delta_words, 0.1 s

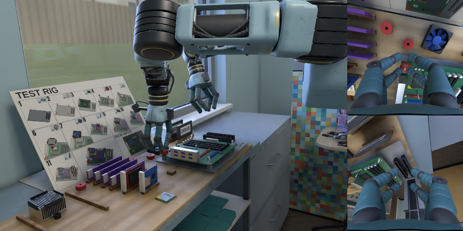R 114 209 1042, 20 93 -31, 84 0 55, 23, tips 19 -20 131, 19 19 131, -19 19 131, -19 -19 131. L -61 280 839, -6 100 3, 43 -1 90, 11, tips 18 14 131, 19 -13 131, -19 -13 131, -19 11 129. Base. Camera 342, -1 22 98, 100 5 0

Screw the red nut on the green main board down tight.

R right 0 tipaway 0 open 1t500500500i500500500m500500500r500500500 L right 8 down 6 away 8 cw 37 close 1t500500500i500500500m500499501r500505503 B500500500
